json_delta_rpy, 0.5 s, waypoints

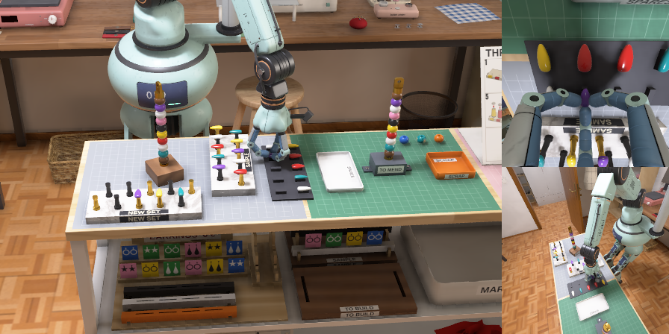R 411 283 19, 0 0 -100, 87 -49 0, 12, tips 0 -15 132, 12 7 132, -11 7 132. Base. Camera 1926 93 965, -84 8 -54, 8 100 1

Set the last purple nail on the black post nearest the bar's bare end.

{"arm": {"position": {"x": 0.0, "y": 0.0, "z": 5.0}, "grip": 0.00, "thumb": {"thumb_x": 0.0, "thumb_y": 3.9, "thumb_z": -1.5}, "index": {"index_x": -4.7, "index_y": -2.8, "index_z": -2.9}, "middle": {"middle_x": 4.2, "middle_y": -2.5, "middle_z": -2.4}}, "base": {"forward": -0.2, "left": -0.1, "turn_left": 0.0}}
